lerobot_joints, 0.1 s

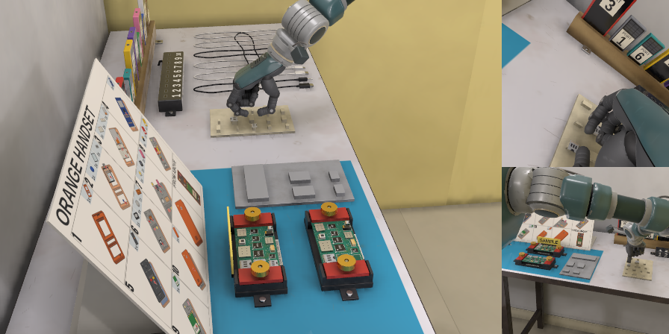R joints 56 73 -83 98 44 -37 52, 537 -359 34, 1 1 -100, 100 -7 1, 7, tips 18 31 106, 18 63 108, 6 44 74, -10 40 66, -22 39 60. Torso joints 707. Base. Camera 631 740 616, -7 -84 -54, -100 9 -2
{"j1.pos": 56.0, "j2.pos": 72.6, "j3.pos": -82.8, "j4.pos": 98.1, "j5.pos": 44.5, "j6.pos": -37.5, "j7.pos": 52.0, "grip.pos": 8, "thumb_x.pos": 17.8, "thumb_y.pos": 31.2, "thumb_z.pos": 106.1, "index_x.pos": 18.1, "index_y.pos": 63.4, "index_z.pos": 107.9, "middle_x.pos": 6.5, "middle_y.pos": 43.9, "middle_z.pos": 73.7, "ring_x.pos": -9.5, "ring_y.pos": 40.1, "ring_z.pos": 65.7, "little_x.pos": -21.6, "little_y.pos": 39.2, "little_z.pos": 59.5, "t1.pos": 706.5, "forward.pos": 0.0, "left.pos": 0.0, "turn_left.pos": 0.0}

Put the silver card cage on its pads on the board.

{"j1.pos": 55.1, "j2.pos": 72.2, "j3.pos": -82.8, "j4.pos": 97.7, "j5.pos": 43.0, "j6.pos": -37.0, "j7.pos": 53.2, "grip.pos": 8, "thumb_x.pos": 17.1, "thumb_y.pos": 30.7, "thumb_z.pos": 106.1, "index_x.pos": 18.1, "index_y.pos": 63.4, "index_z.pos": 107.8, "middle_x.pos": 6.5, "middle_y.pos": 43.9, "middle_z.pos": 73.9, "ring_x.pos": -9.5, "ring_y.pos": 40.0, "ring_z.pos": 65.7, "little_x.pos": -21.4, "little_y.pos": 39.3, "little_z.pos": 59.6, "t1.pos": 706.6, "forward.pos": 0.0, "left.pos": 0.0, "turn_left.pos": 0.0}
